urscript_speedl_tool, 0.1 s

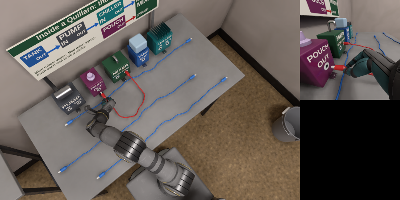R -209 1085 410, -37 67 65, 87 0 50, 0, tips 14 31 105, 14 47 106, 5 36 58. Base. Camera 1139, 2 94 35, 100 -2 0

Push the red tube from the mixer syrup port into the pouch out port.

speedl(in_tool([0.007, -0.004, 0.018, -0.02, 0.06, 0.04]), a=5)
rq_move(255)
set_thumb([0.000, 0.000, 0.000])
set_index([0.000, 0.000, 0.000])
set_middle([0.000, 0.000, 0.000])
set_base([0.000, 0.000, 0.00])
